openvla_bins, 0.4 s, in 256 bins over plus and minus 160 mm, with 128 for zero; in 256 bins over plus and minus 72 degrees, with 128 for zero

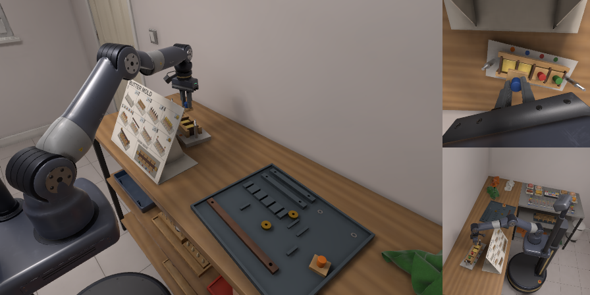R -157 -198 1150, 1 82 57, -87 -27 40, 20. Base. Camera 649, 0 -82 -57

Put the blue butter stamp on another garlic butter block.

129 128 127 128 128 128 25 128 145 128
